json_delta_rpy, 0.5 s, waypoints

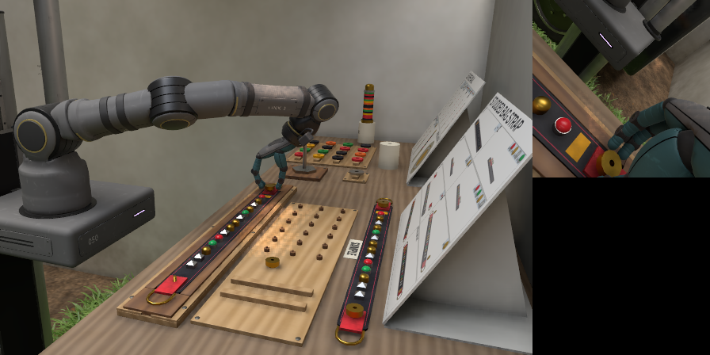R 444 243 817, 0 0 -100, -100 -1 0, 26, tips 13 20 105, 20 58 105, 5 59 105. Base. Camera 778 -741 1140, -32 91 -28, 94 33 1

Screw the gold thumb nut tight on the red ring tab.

{"arm": {"position": {"x": -1.0, "y": -0.3, "z": -0.5}, "rotation": {"roll": -0.1, "pitch": 0.0, "yaw": -3.9}, "grip": 0.03, "thumb": {"thumb_x": 0.0, "thumb_y": 7.0, "thumb_z": -0.4}, "index": {"index_x": 0.1, "index_y": -4.8, "index_z": 0.1}, "middle": {"middle_x": 0.0, "middle_y": -8.1, "middle_z": 0.1}}, "base": {"forward": 0.2, "left": 0.2, "turn_left": 0.0}}
